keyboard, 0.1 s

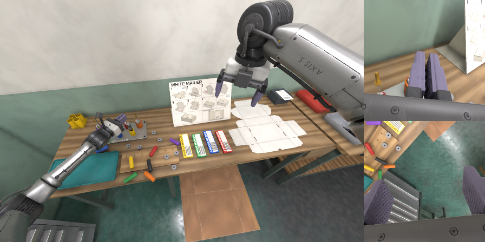R 161 249 313, 0 100 0, 91 0 -42, 94. L -328 553 496, 47 0 88, 88 -1 -47, 4. Camera 740, 0 76 65, 100 0 0

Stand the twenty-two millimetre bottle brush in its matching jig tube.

L> f6 x4
